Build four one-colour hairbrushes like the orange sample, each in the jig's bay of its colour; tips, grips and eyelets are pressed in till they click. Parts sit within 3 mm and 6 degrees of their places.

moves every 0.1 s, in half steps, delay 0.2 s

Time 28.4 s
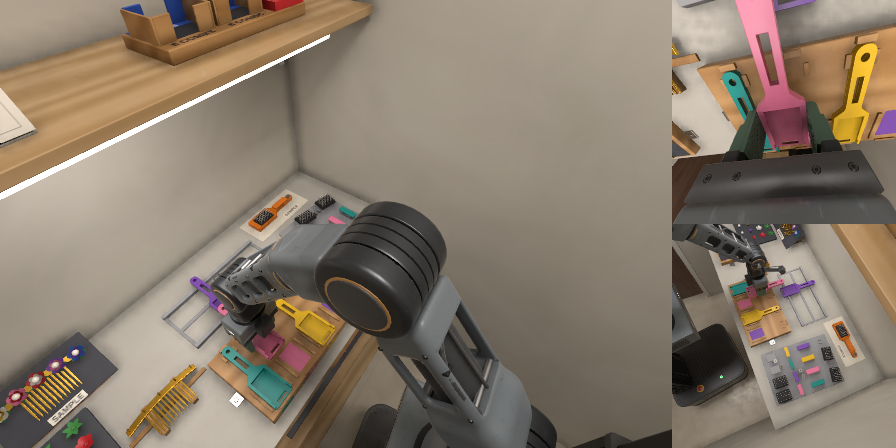C547 R463675326500600501557500582051e514564293

R531518491
R512520498
R504516499
R500512500
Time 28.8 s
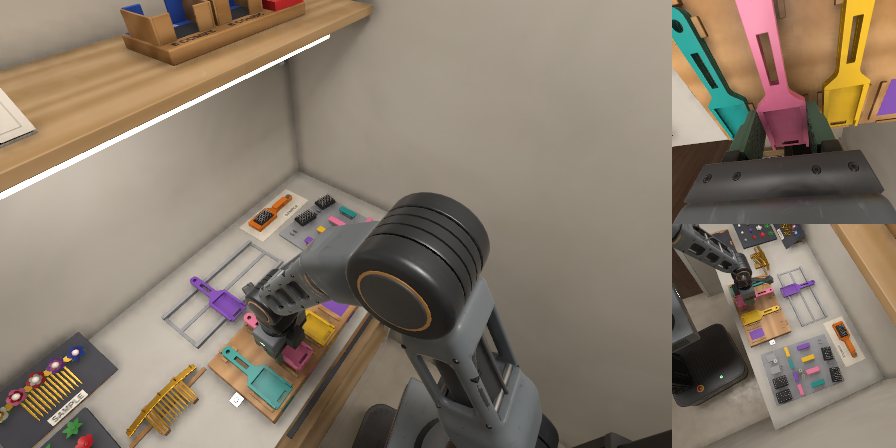C547 R476677322500600500557500582051e519560291

hold
R500502500
R500500500
hold
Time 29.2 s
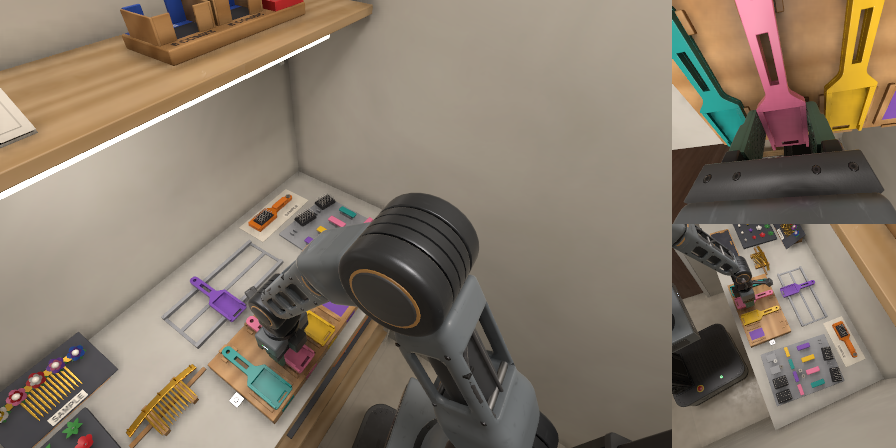C547 R476680322500600500557500582051e518562292

hold
R500500500501500497500
R502502499503500497500
R503508501503500497500
R503512501503500497500
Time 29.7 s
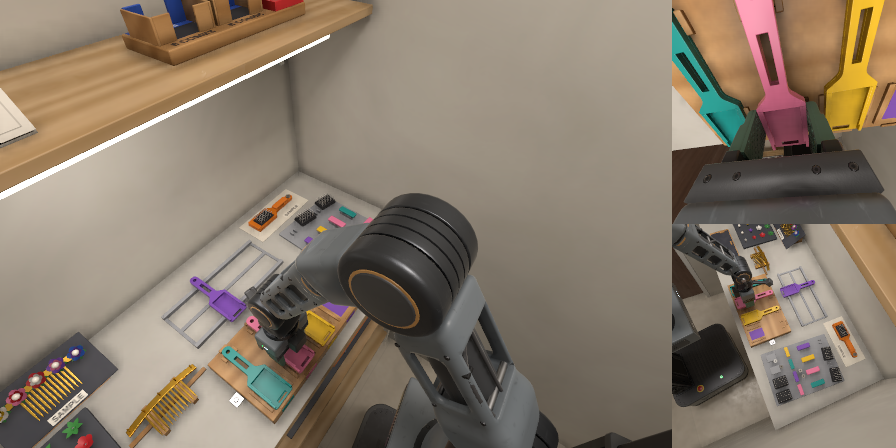C547 R476680322501600501557499582051e517562292

R500512500503500497500
R499510498
R497508499
R495504498498498501500
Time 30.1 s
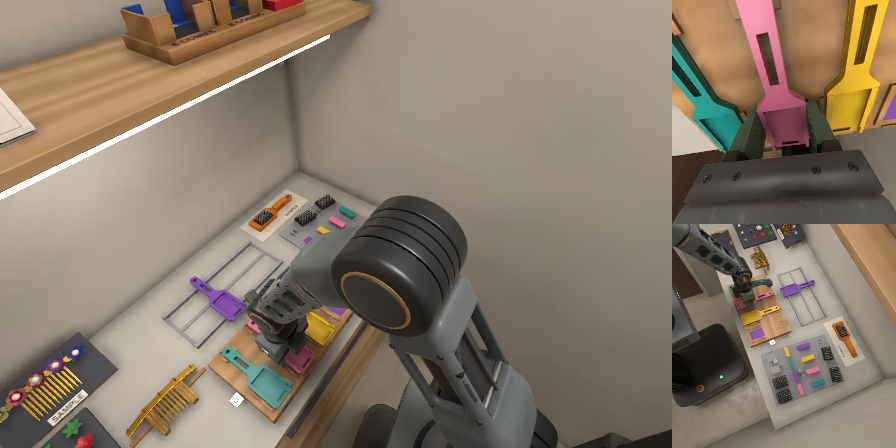C547 R477682322504600503557495582051e516563293

R497504497496498501500
R498506501495500504500
R500506500
R501506502497500503500
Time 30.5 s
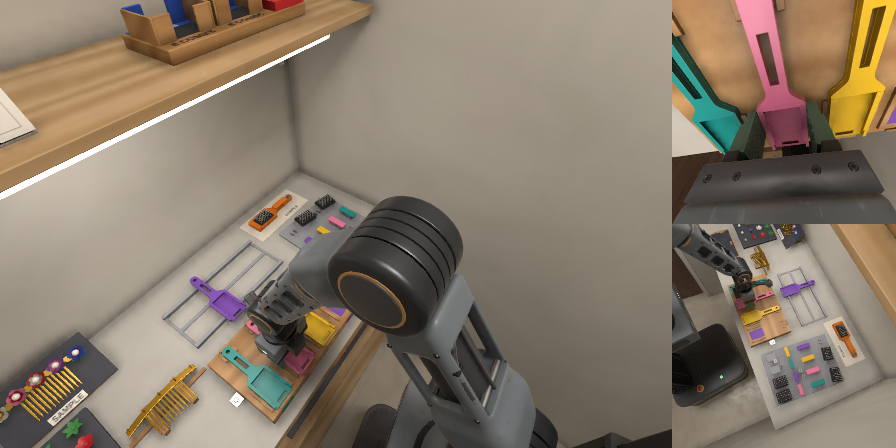C547 R476683322502600502556497583051e515563293

hold
hold
hold
R502502499500500500510
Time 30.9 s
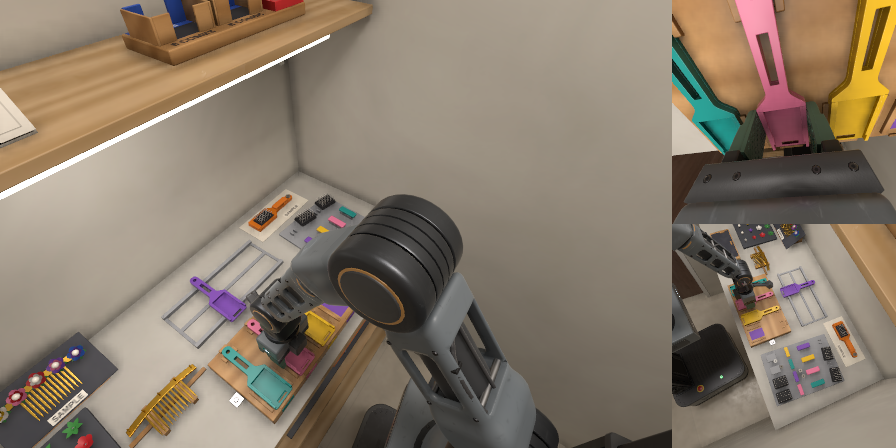C547 R476684322500600500556500583051e515564294

R502502499500500500509
hold
R500502500
hold
hold
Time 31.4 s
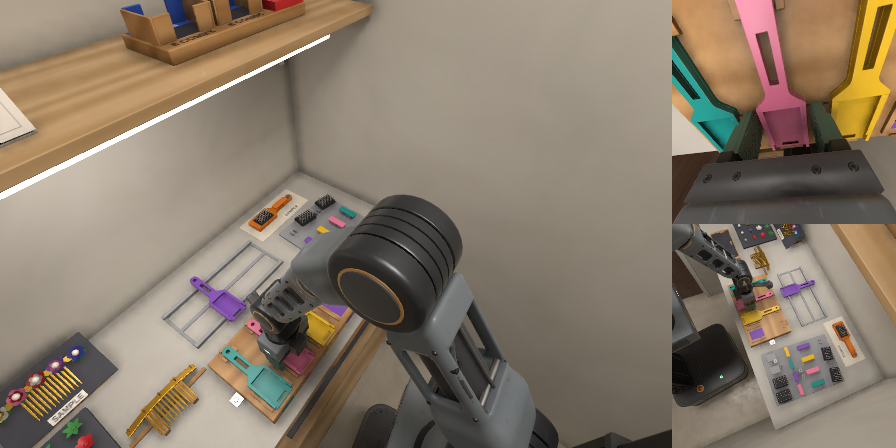C547 R476684322500600500556500583061e515564294

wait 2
R499490503500500500503
R492478507
R474466518
R456464531
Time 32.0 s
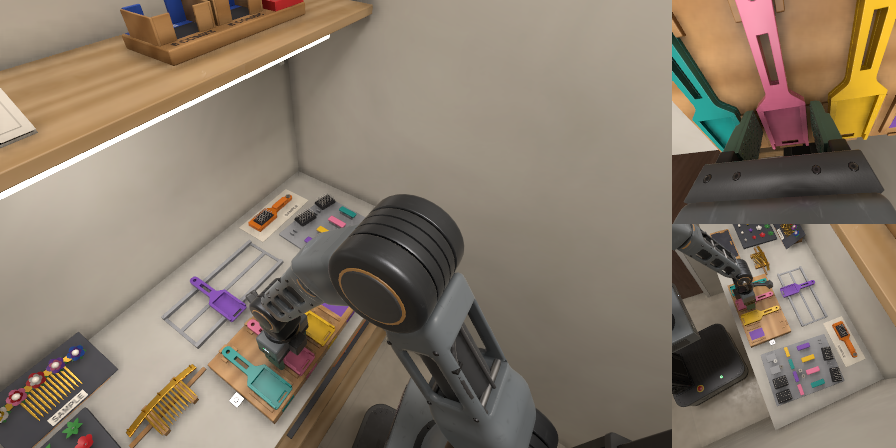C547 R476683322500600500556500583060e515563294

R436478546
R423492558
R416500562
R414500563
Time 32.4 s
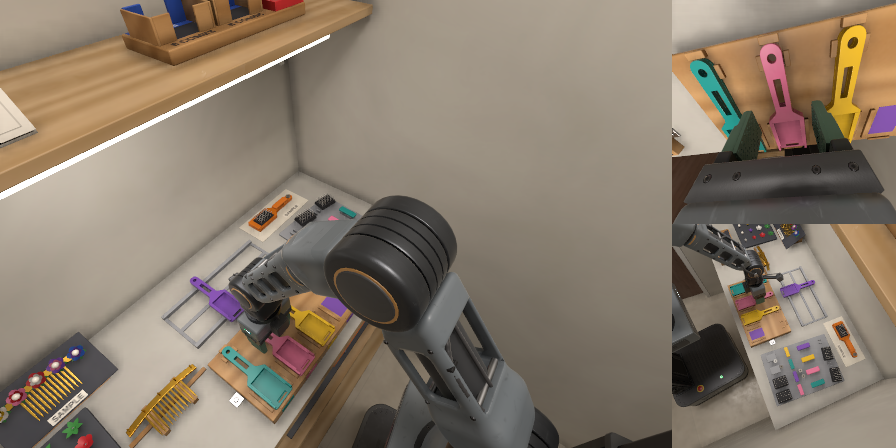C547 R465677330500600500556500583063e514565295

R414500563
R414502563
R419504559501502502500
R429510551
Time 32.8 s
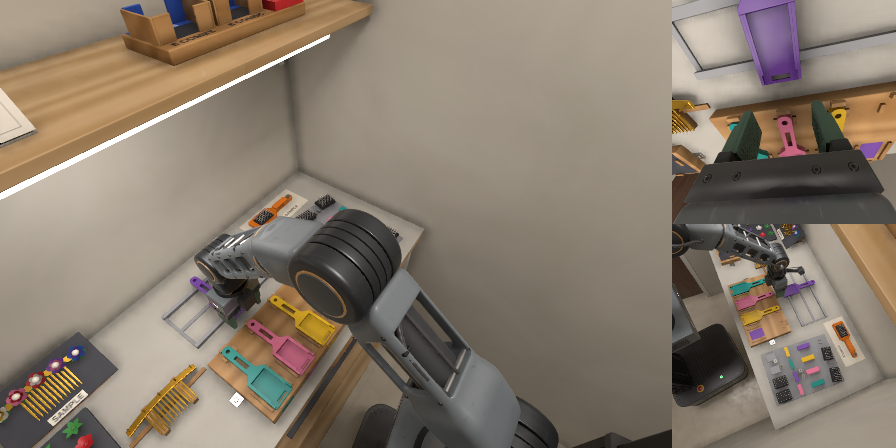C547 R447677344501600500556500583063e504576302

R450520537
R470526522
R486522509
R494514502
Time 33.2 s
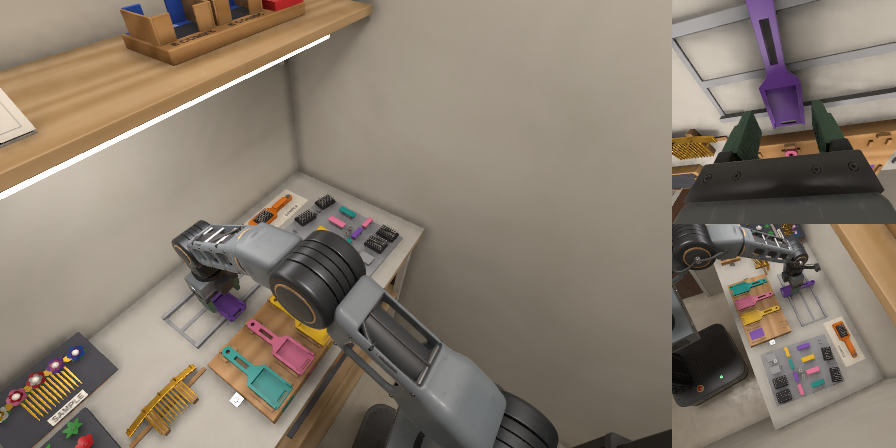C547 R433680353501600500557500582063e496592308

hold
hold
hold
R500502500
R500504500
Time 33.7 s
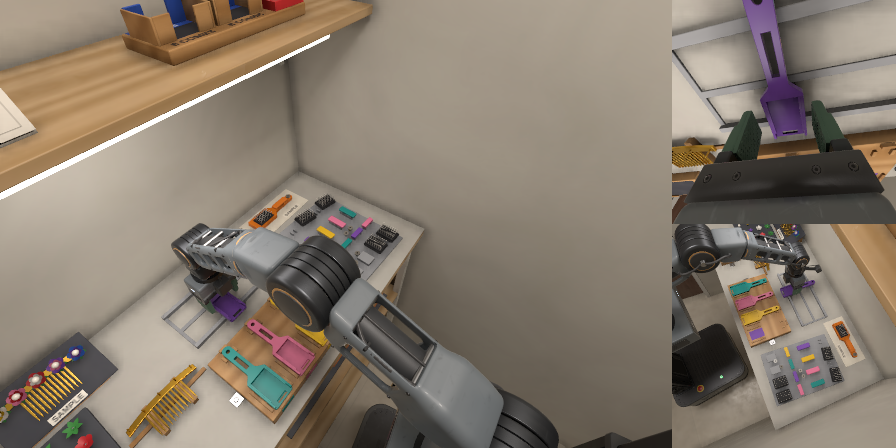C547 R432683354500600500557500582063e495596309

R500510500
R500516500
R500520500
R500518500
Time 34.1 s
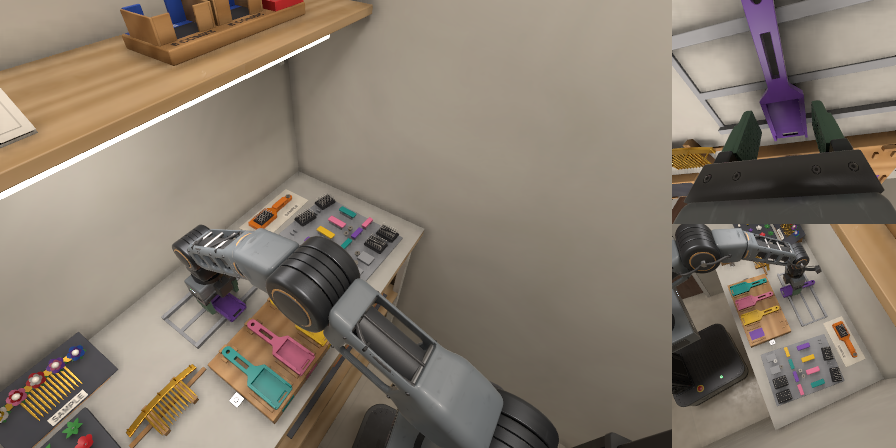C547 R432684354500600500557500582063e494596310

R500512500
R500506500
hold
R500500500500500500460
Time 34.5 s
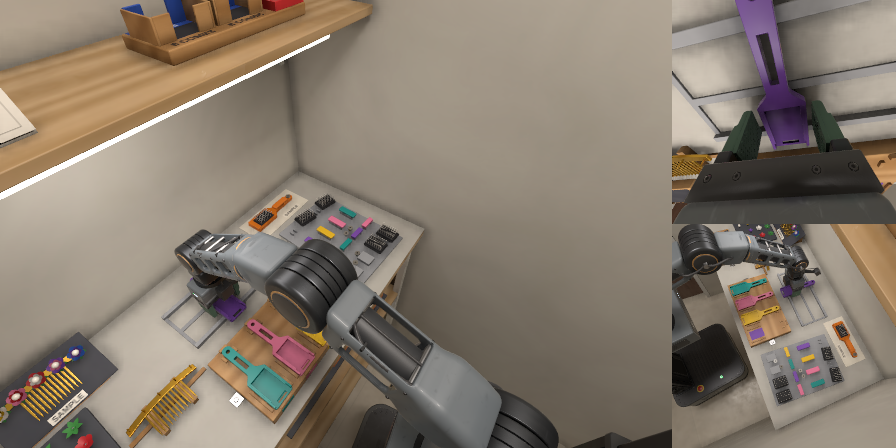C547 R432687354500600500557500582063e494598310

R501500502500500500460
R501500502500500500460
hold
R499500498500500500460
R499500498500500500490
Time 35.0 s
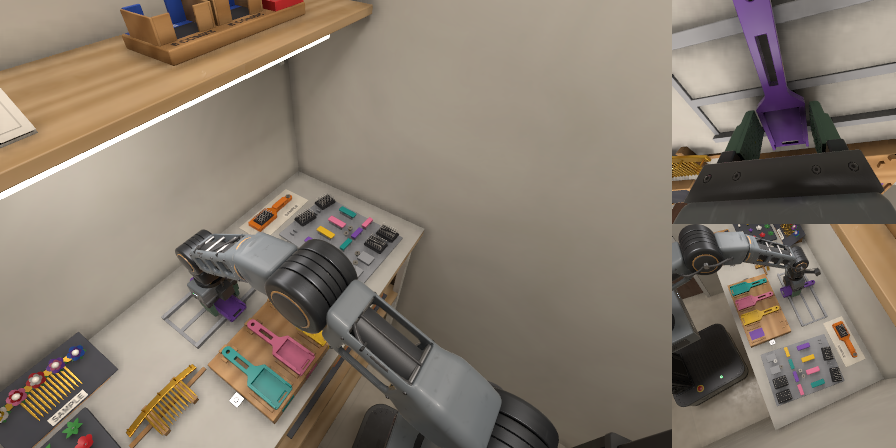C547 R432687354500600500557500582053e494599310

R500500500500500500490
R500500500500500500490
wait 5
R500490500
R503478501
R506454500
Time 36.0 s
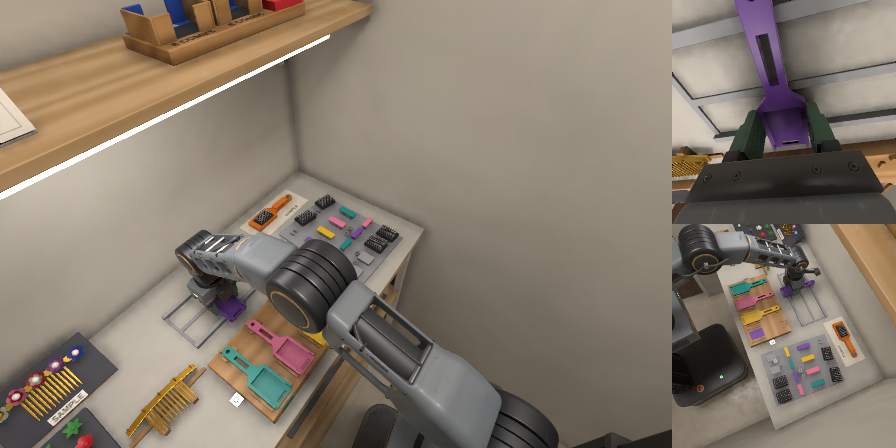C547 R432687354500600500557500582051e494598310

R517438500
R540446500
R566466500
R587484500
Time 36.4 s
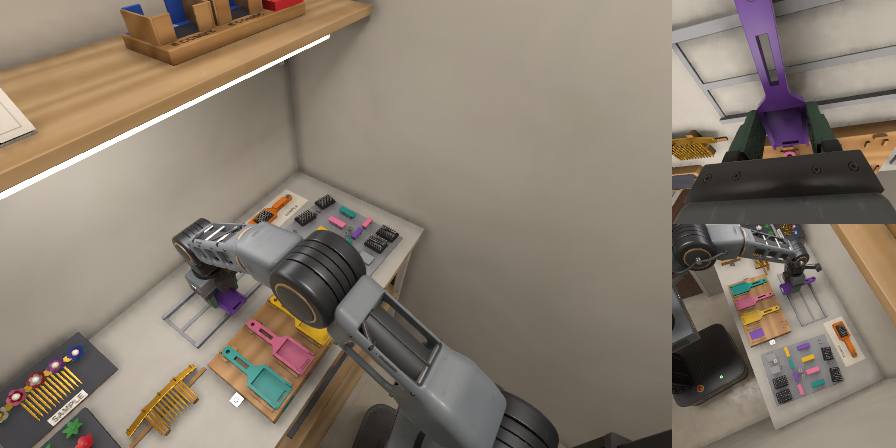C547 R435677354500600500557500582051e496592309

R598494501
R604498501
R606500500
R606500498
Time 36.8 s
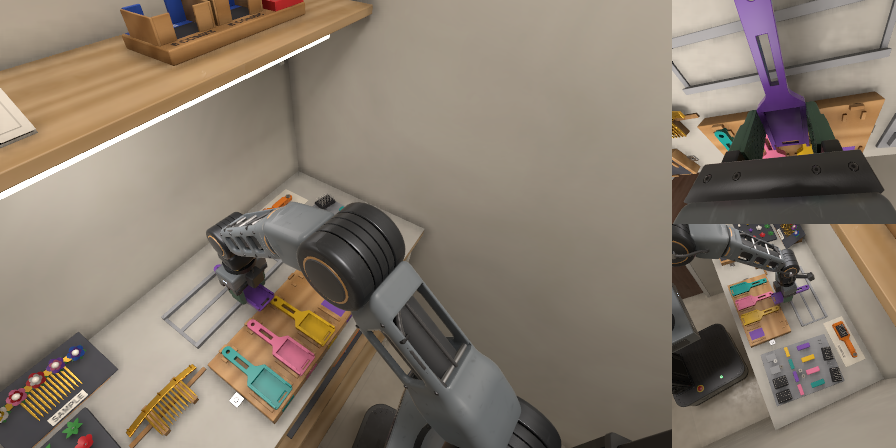C547 R454674354499600500557500582051e506579308

R606500500
R606500500
R603500501
R594502500
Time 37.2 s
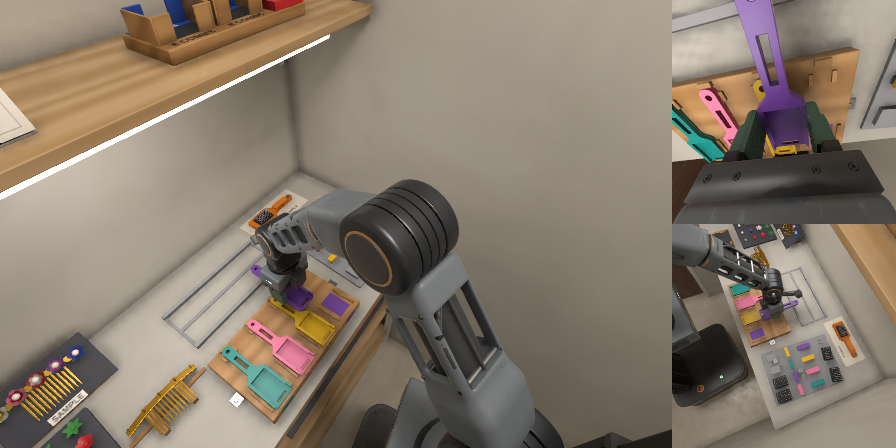C547 R477674354499600500557500582051e518569306

R581506501
R553514500
R528518501
R511520500
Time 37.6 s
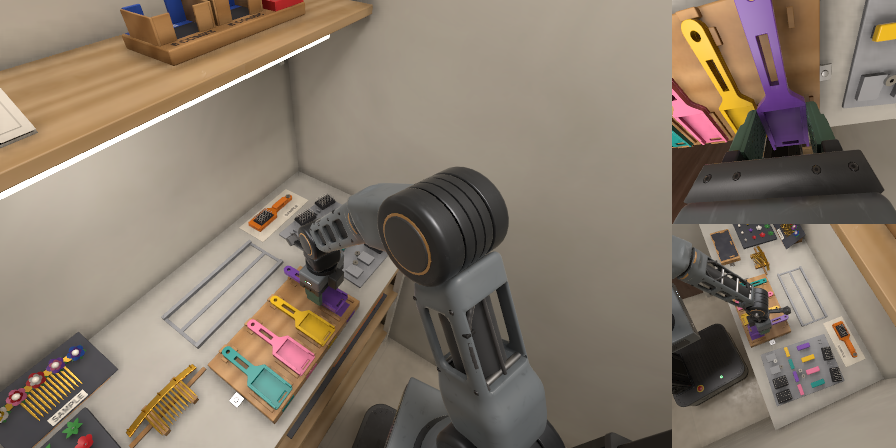C547 R496675354499600500557501582051e528563305

R503518501
R500514500
hold
R500502500
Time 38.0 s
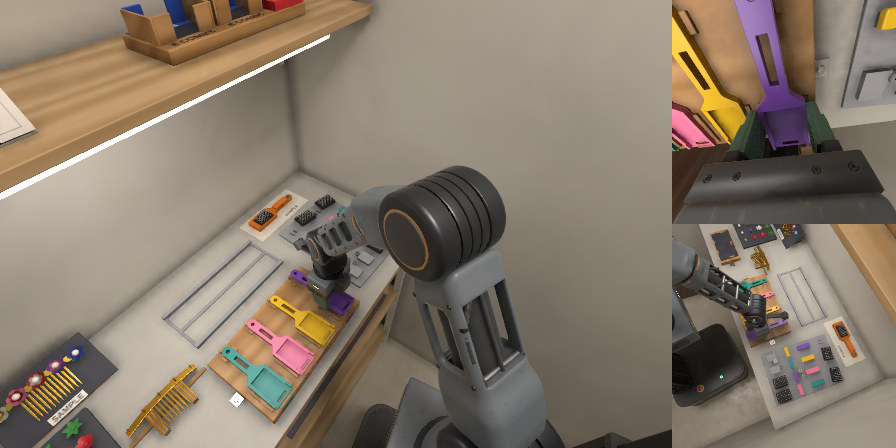C547 R498679354500600500557500582051e528564307

hold
hold
hold
R500502500503500497500
R500504500
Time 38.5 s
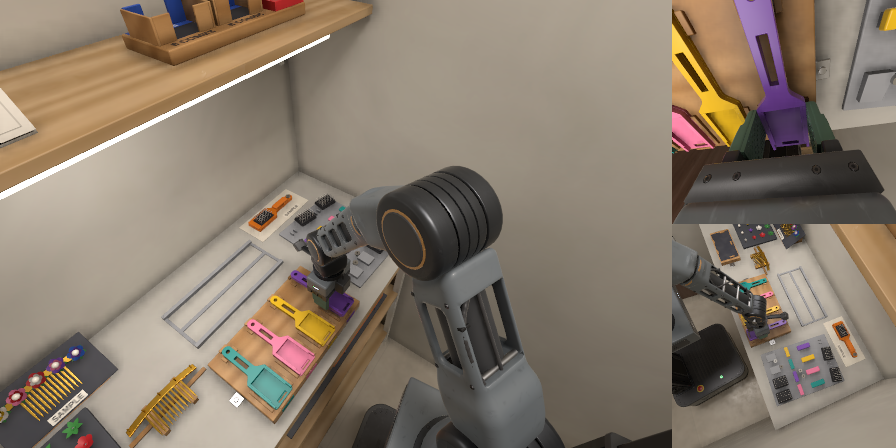C547 R498680354500600500557500582051e528565308

R500510500505502496500
R502512499505502496500
R502512499
R500508500499500498500
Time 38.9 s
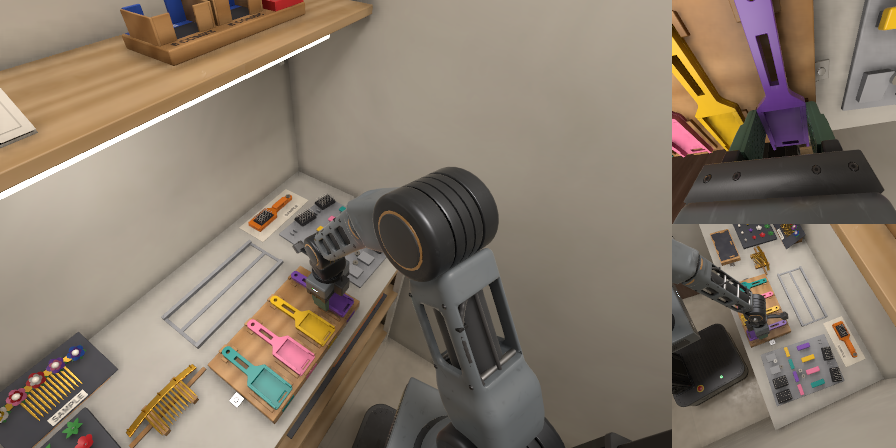C547 R498681354502600503558496582051e527565308

R497504499
R495502498498498501500
R497504499496498501500
R498506501497500503500
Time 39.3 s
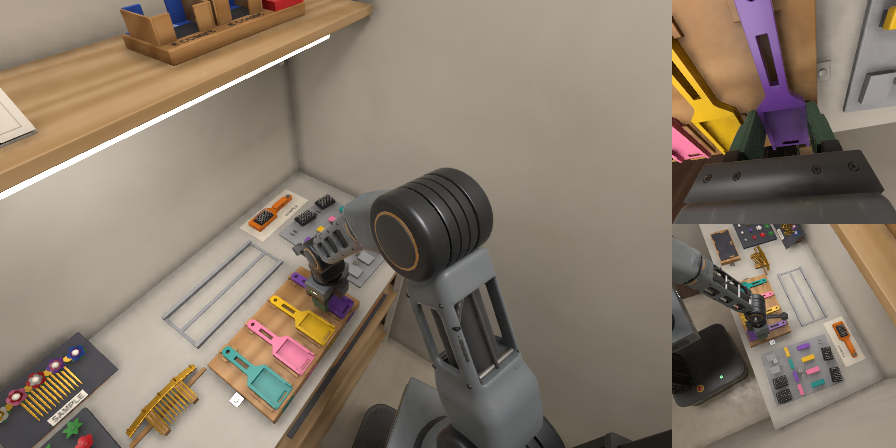C547 R498683354503600503558496582051e526566308

R500506500497500503500
R502504499497502503500
hold
R500502500
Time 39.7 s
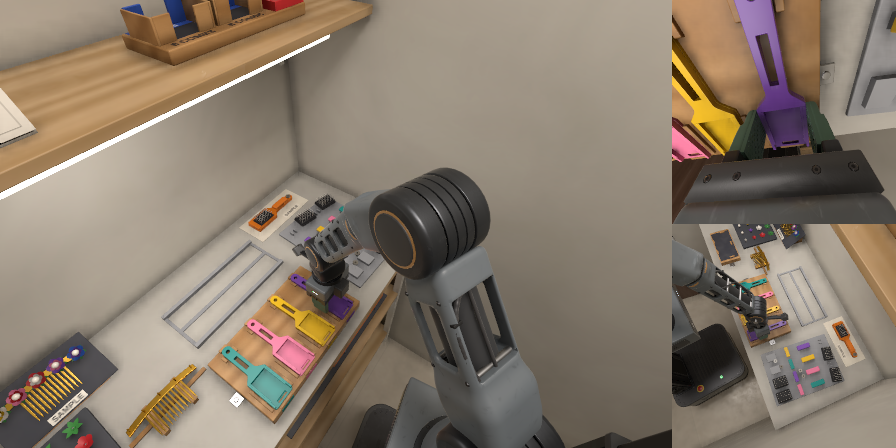C547 R498684354501600501557499582051e526567309

R500502500500500500500
hold
hold
R500502500500500500510
